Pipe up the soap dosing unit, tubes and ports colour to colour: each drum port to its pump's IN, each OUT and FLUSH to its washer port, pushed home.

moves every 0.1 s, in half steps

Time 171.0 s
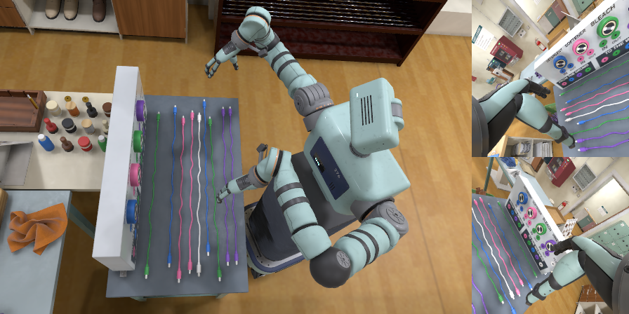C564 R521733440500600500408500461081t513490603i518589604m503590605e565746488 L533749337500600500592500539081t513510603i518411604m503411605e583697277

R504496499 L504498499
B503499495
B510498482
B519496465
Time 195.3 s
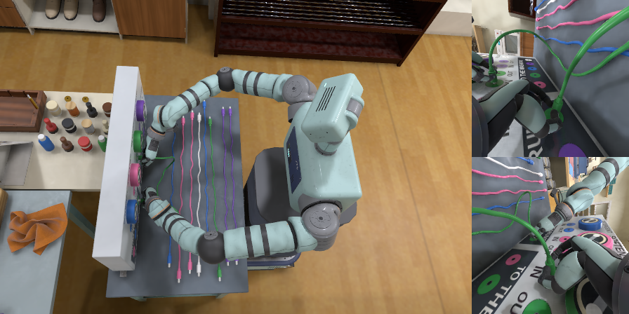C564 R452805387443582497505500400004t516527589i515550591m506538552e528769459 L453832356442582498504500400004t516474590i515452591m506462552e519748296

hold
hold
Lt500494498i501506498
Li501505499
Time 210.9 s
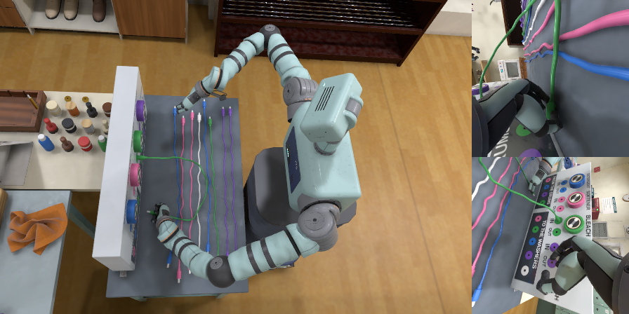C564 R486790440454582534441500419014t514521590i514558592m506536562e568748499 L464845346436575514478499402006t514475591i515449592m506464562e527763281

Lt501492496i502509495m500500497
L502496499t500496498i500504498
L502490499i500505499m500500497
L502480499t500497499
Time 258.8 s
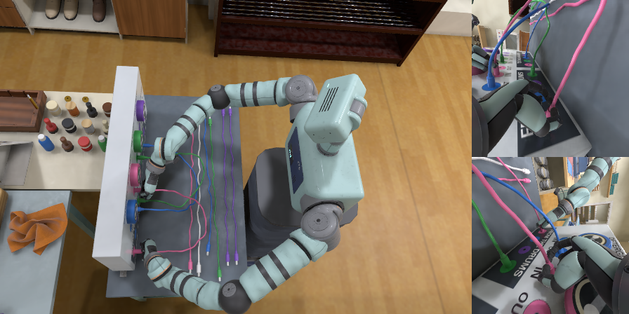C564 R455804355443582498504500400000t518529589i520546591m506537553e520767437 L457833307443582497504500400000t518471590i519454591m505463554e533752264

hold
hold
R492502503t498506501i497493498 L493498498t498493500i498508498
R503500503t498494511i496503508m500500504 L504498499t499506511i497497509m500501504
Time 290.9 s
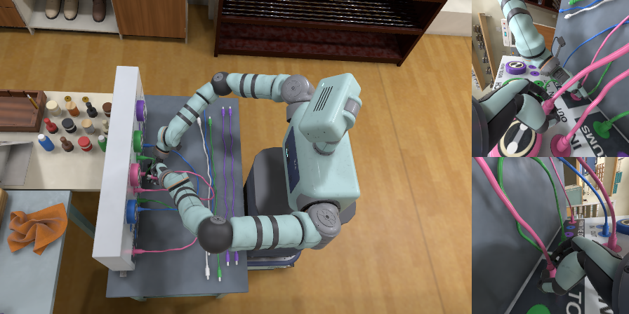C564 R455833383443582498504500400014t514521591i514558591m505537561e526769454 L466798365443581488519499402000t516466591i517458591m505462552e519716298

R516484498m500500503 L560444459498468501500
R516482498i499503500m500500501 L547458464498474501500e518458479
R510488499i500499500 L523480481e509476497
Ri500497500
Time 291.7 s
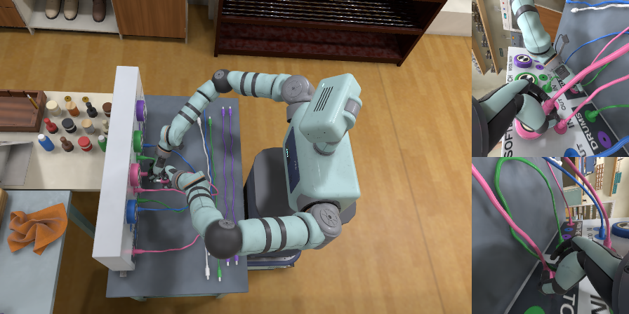C564 R457831383443582498504500400014t514521591i514559591m505536563e526768456 L474791359445581479533498406000t516466591i517458592m505462552e523707293

Lt500492495i501506496
hold
Lt500490494i501507495
Lt500489493i502508494
Li502509493
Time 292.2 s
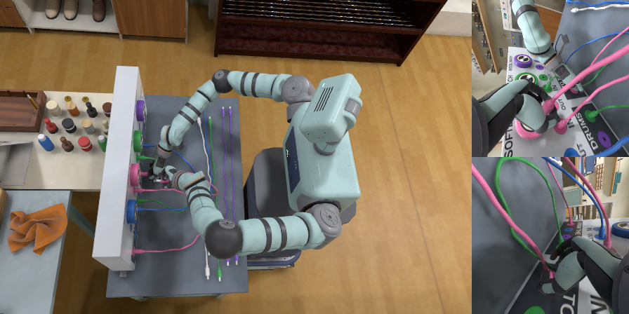C564 R457831383443582498504500400014t514521591i514558591m505536563e526768456 L474791359445581479533498406000t516466591i517458592m505462552e523707293

Lt500490494i501508494m500500501
Lt500495496i501504497m500500499
Lt499498498i500501499m500500501
Lm500501503
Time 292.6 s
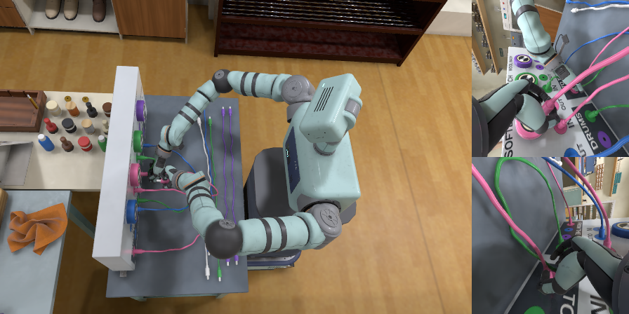C564 R457831383443582498504500400014t514521591i514558591m505536563e526768456 L474791359445581479533498406000t515467591i517458591m505461551e523707293

Li500500499m500502504
Lt500495497i501502498m500502505
Lt501490494i502507495m500501504
Lt501488492i502508494m500500502
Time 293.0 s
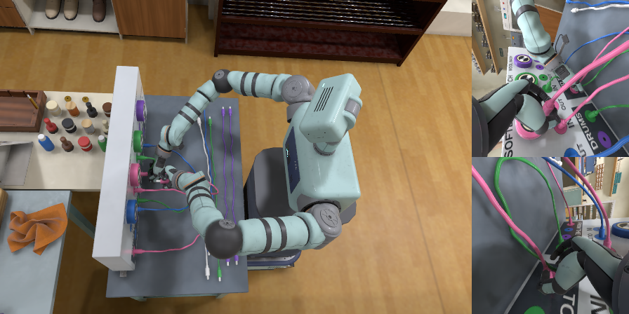C564 R457831383443582498504500400014t514521591i514558591m505536563e526768456 L474791359445581479533498406000t516468592i516458591m505463554e523707293

Lt500490494i501506496m500499500
hold
hold
Lt500490494i501507496m500501500
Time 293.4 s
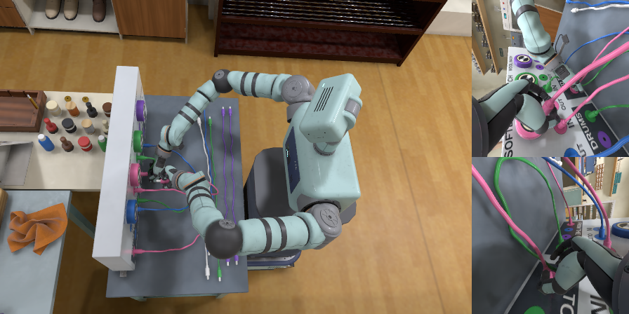C564 R457831383443582498504500400014t514521591i514558591m505536563e526768456 L474791359445581479533498406000t516467591i517459591m505461553e523707293

hold
Lt500492495i500505497
Lt500493496i501504497
hold
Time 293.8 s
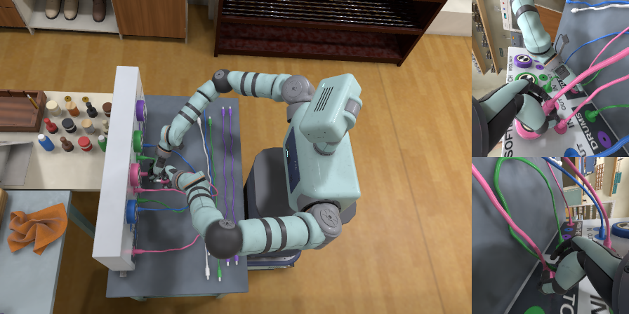C564 R457831383443582498504500400014t514521591i514558591m505536563e526768456 L474791359445581479533498406000t515467591i517459591m505462552e523707293

Lt500492495i500505496m500500501
Lt501490495i501506496
Lt501489494i501507495
R504494501 L503498497t501488493i501509494
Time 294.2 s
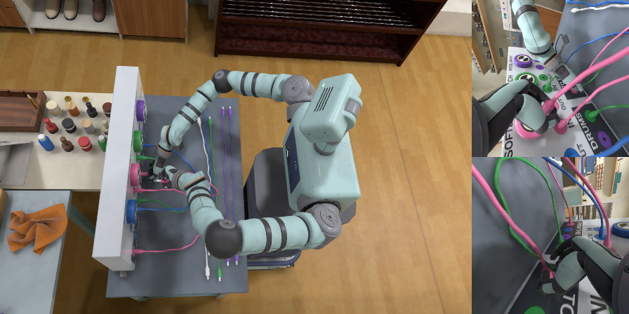C564 R457831383443582498504500400014t514521591i514558591m505536563e526768456 L474791359445581479533498406000t515467591i516459591m505462552e523707293

R515478512 L512502468501488502500t500491495i501506496
R526458525 L521506435499476503500t500493496i501504497
R532446529 L527506422498470501500i500505497
R532444531 L527506420498468501500t500492495i500506496e512502464
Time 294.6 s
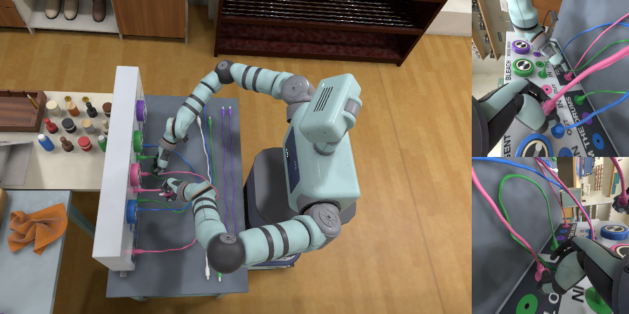C564 R461824387443582498504500400014t514521591i514558591m505537563e528764464 L477793347448580471547498412000t515467591i517458591m505462552e525708285

R533446533m500500499 L526508418498468501500t500490494i501507495e514500463
R531446533 L526508418498470501500t501489493i502508494
R530446532m500500498 L525508421496470501500t501488493i501509494
R530444530 L524510419496468501500t501487492i502510493
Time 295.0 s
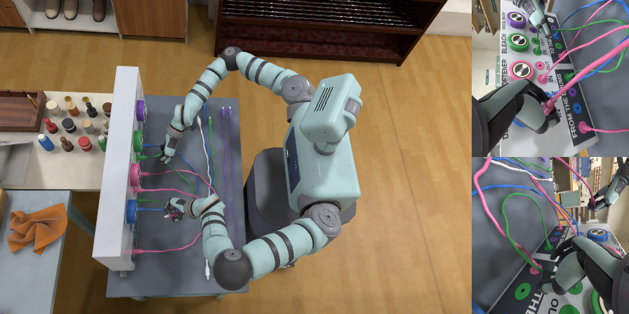C564 R469812396442582498504500400014t514521591i514558591m505536563e533756475 L483795327457579457568498427000t515466591i516458591m505462552e529709276

R530444530 L524510419498468501500e517508464
R530446530m499500499 L524508419499468503500t501488493i502509494e517504471
R530448532 L524508419496470501500
R531448533 L524508419498470501500t501489493
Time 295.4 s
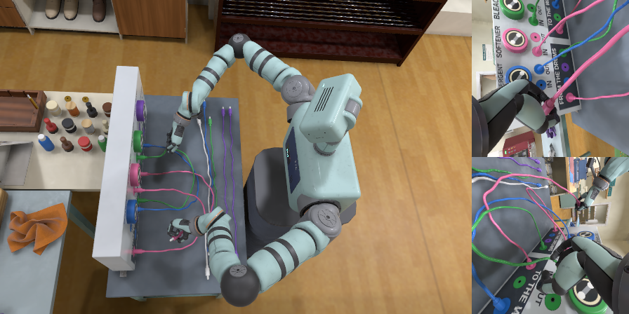C564 R474802402442582498504500400015t514521591i514558591m505537562e539747483 L488798311466578448582498443000t515466591i516459592m505461552e533710267

R529452539500502500500m500500501 L525510421498468501500i502508494m500501502
R526460542500504500500 L525516423496466501500e522532460
R521470541499512498500 L522528431496466501500
R517480541499522498500 L518544443498464501500
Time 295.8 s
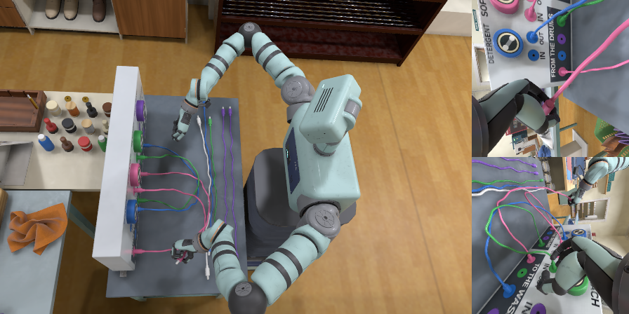C564 R480793412443582502497500400014t514521591i514559591m505536562e547740490 L494804292482577439595498469000t515466591i516459591m505462552e538716259

R511486543500528500500 L514560461499464503500t501490494
R510492545500530500500 L511572477497466503500t500491494i501507495
R511494547500528500500 L509578488496468501500i502507495e460566538
R511494549500528500500 L507582495498470501500t500491495e462566543
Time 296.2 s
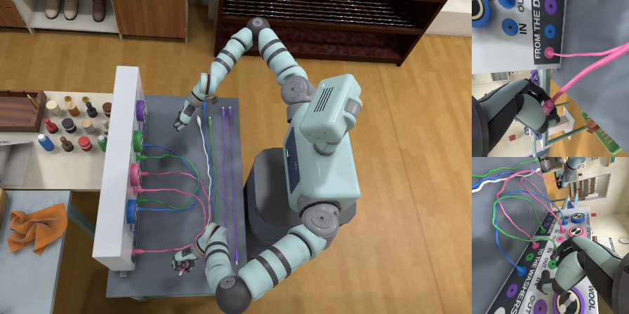C564 R482791423444582514475500403014t514521591i514559591m505536562e555737494 L496820287497576435600499494000t515466591i516459591m505462552e531729263

R511494549500528500500 L506582500499470503500t500490494
R511496547502528499500 L506580500499470503500t501489493i502508494
R510494545500528500500 L504566499501480502500i502509494
R509494548500528500500 L504552499500492500500
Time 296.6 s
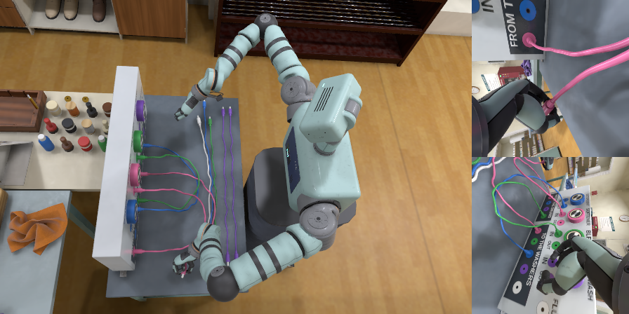C564 R484791434449582526454500411014t514521591i514559591m505536562e561734497 L497837287508575435599500513000t515466591i516459592m505462552e527745271

R511494547502528499500 L504544499t501490494i502507495
R510494545501526502500 L504538499t500493496i501504497
R506496528501516502500 L502522499t500494497
R503496509
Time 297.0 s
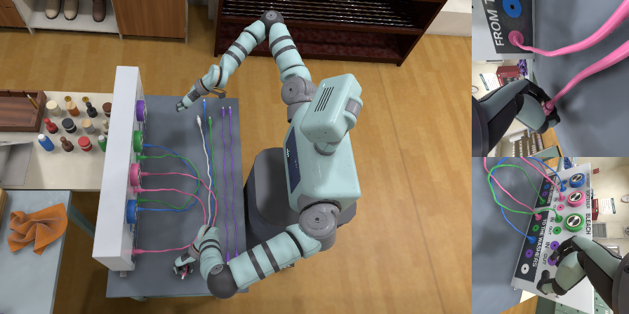C564 R485790442453582533442500419014t514521591i514559591m505536562e566731499 L497844287509575435599500513000t516467592i516458592m505462552e527752274

R502496499500502500500 Lt500494496
L502498499
hold
Lt500493496
hold
L502496499
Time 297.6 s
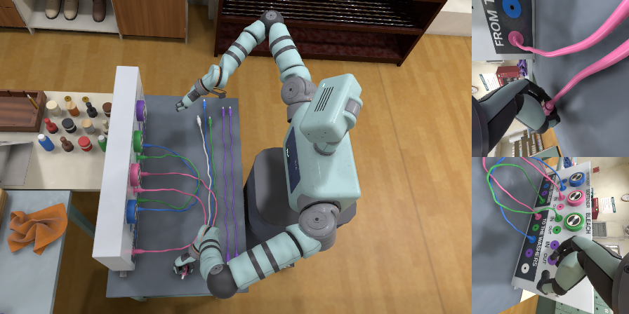C564 R485790443454582534441500419014t514521591i514559591m505536562e566731499 L497845287508575435599500513000t516467592i517458591m505462552e527752274

L504496499m500500501
hold
L502496499
hold
hold
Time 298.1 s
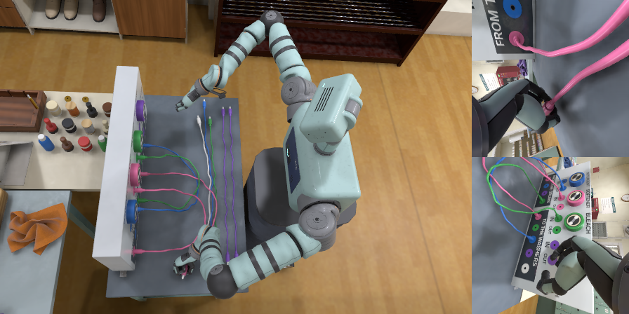C564 R485790443454582534441500419014t514521591i514559591m505536562e566731499 L497844287509575435599500513000t516467592i517458591m505462552e527751273

L503498503500512500500t499494496i500503497e499496503
L506500506500524500500t499501498i499496499m500500503
L506500506500528500500t499510499i498487500m500503506
L506500506500528500500t499513499i498484501m500502509e509502484
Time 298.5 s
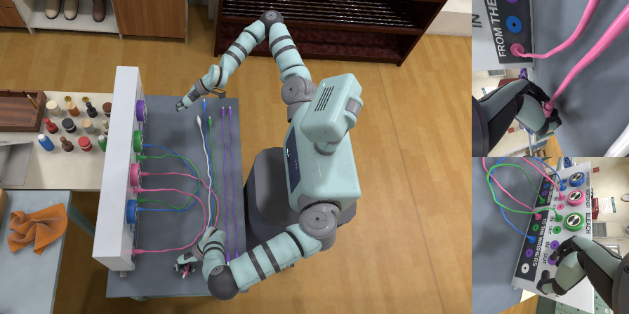C564 R485790443454582534441500419014t514521591i514559591m505536562e566731498 L498845288497575434600500495004t515473592i515451591m505463555e527751273

L506500506502528499500t498511499m500501508e515506476
L506500504502526499500t498507498m500499506
L505500502501520502500t499504499m500499504
L503498501501512502500t500501500m500500501e509504488
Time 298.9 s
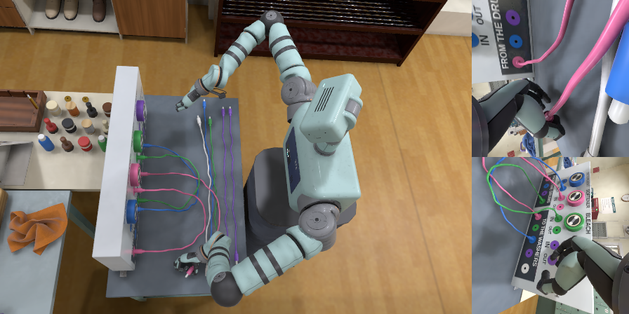C564 R485790442454582534441500419014t514521591i514559591m505536562e566731498 L498845290486575436598500479017t514482590i514442592m505463563e530751269

L503498501500506500500t501498501
Lt500498500
Lt500498500
hold
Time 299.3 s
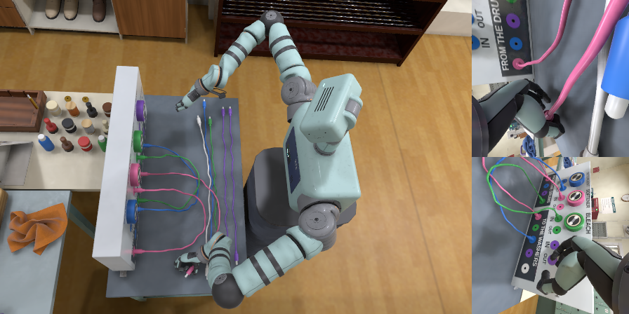C564 R485790443454582534441500419014t514521591i514559591m505536562e566731498 L498845290485575436597500477016t514481591i514442592m505464563e530751267

hold
L500498500500508500500t499505500i499494500
L497498503500514500500t498511501i498489500e509500488
L497498503500516500500t499515506i499484506
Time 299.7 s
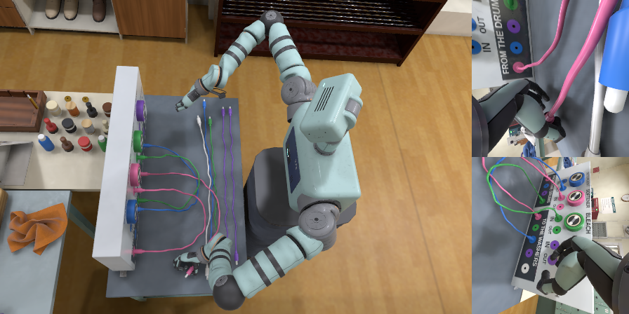C564 R485790443454582534441500419014t514521591i514559591m505536562e566731498 L497845290481575437595500470026t513487592i513434592m505464563e531751266

L499498504500518500500t500514510i500488510e510500486
L502498506500518500500t500510508i500492508
L501502504500516500500t500508505i501492505
L499504504502516499500t502507503i502493503
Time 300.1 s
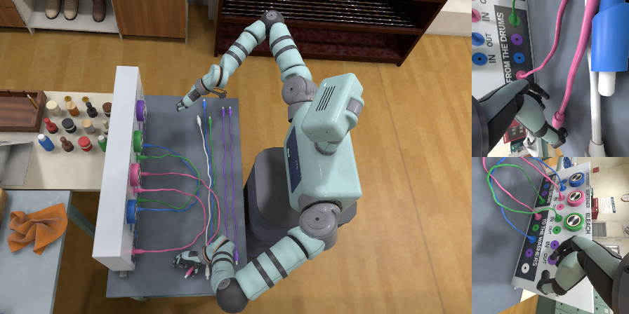C564 R486790443453582534441500419014t514521591i514559591m505536562e566731498 L497844292472575440591500458043t509499601i510423602m505464563e533751264

L500502506502518499500t503506502i503494502e506498492
L503500508500518500500t505503501i504496501
L503498508499516498500e507500491
L501498508501510497500t506499499i504500500
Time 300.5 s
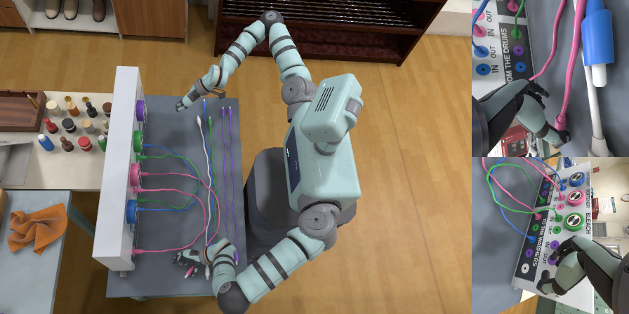C564 R485790442454582534441500419014t514521591i514559591m505536562e566731498 L496844294465575444585500447051t511504602i512418603m505464563e534750262

L500496506502504499500t503492501i502507502m500500499
L500496506t502485500i501515501m500500497
L499498504t501481500i501519500
Lt501486499m500500497
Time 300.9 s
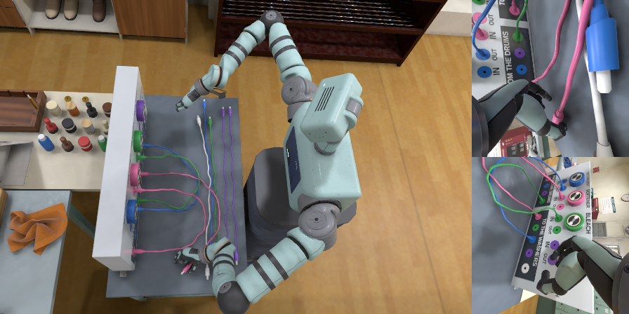C564 R485790443454582534441500419014t514521591i514559591m505536562e566731498 L496843296465575445584500446028t513489602i513432604m505463560e534750262

Lt501493499i501507499m500500497
Lt501499500i501502500
Li500499500m500500497
Li500501500
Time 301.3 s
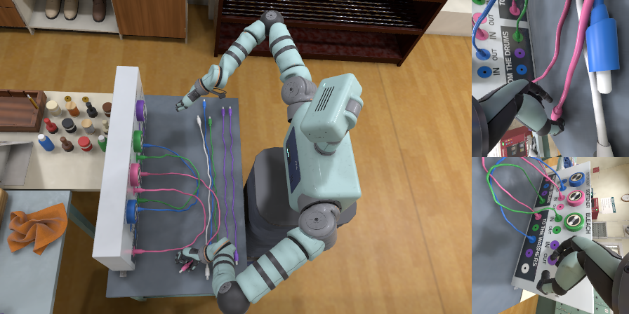C564 R486790443454582534441500419014t514521591i514559591m505536562e566731498 L496843296465575445584500446023t513485602i513435603m505463557e534750262

Lt500498500i500503500m500500497
Lt501496499i501505499
L501498497t501495499i501506499m500500498
L503500497500504500500m500499498
